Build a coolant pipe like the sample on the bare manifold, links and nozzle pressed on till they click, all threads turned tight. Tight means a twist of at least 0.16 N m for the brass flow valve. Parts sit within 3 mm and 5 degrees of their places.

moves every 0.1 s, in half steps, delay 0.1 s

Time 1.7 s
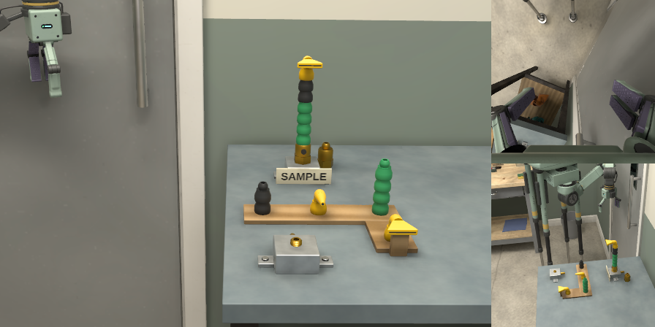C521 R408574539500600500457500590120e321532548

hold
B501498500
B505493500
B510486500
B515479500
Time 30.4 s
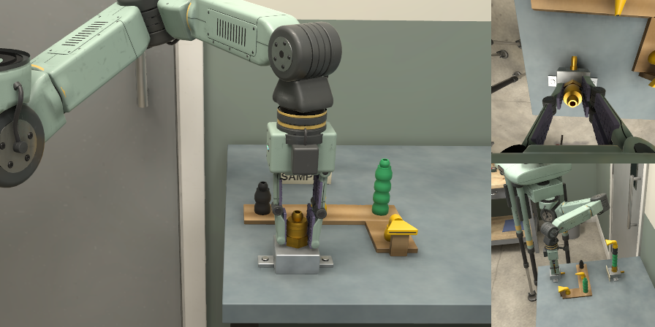C521 R517598447500600500600500506030e460535517

hold
hold
hold
hold
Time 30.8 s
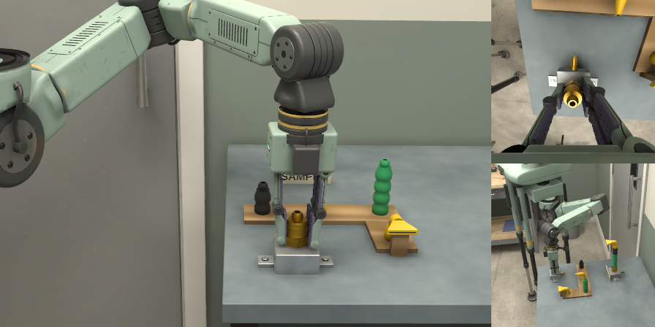C521 R517598447499600500600501506029e461535517

R500500500499548497500e504522506
R500500500499598497500
R500500500499616497500
R500500500499618497500e509544509
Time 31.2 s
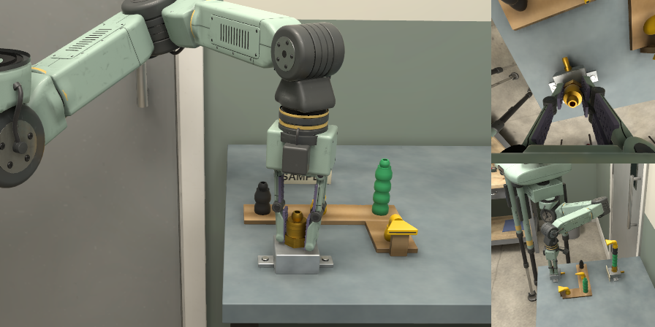C521 R517598447499600500592501461029e462539518

R500500500499616497500
R500500500498616499500
R499500502498618499500
R499500502496616498500
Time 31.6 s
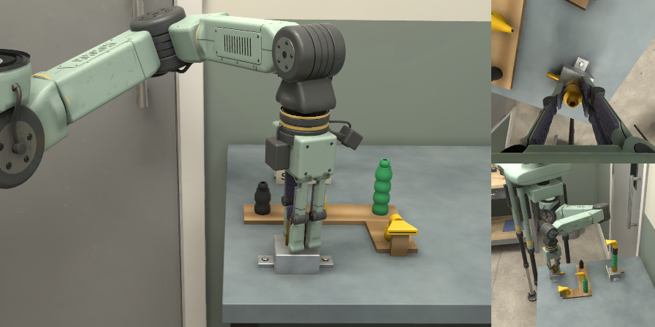C521 R517598446499600501529501404029e465547519

R499500502496616498500e497514505
R499500502496616500500e496506504
R501500503497616501500
R500500504497616501500e493502505
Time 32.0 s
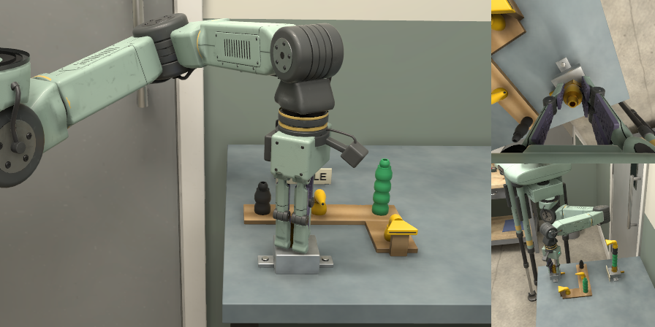C521 R517598446500600501446501416029e466550519

R500500504497618501500e494498504
R503500504498618504500
R503500504498616504500e499504502
R503500504498618504500e497496501
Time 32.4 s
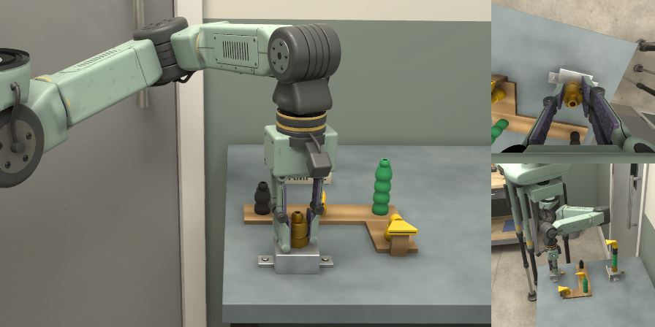C521 R517599446501600501401501488029e466551519

R503500504499616502500
R504500504501616503500e500496500
R505500503501614503500e501492498
R505500503501616503500
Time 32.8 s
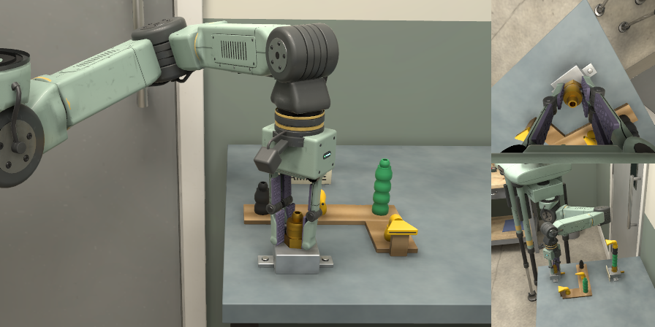C521 R517599446501600500427501568029e465551520

R505500503501616503500e504498496
R504500502502618501500e502490496
R504502500503618499500
R504502500503608499500
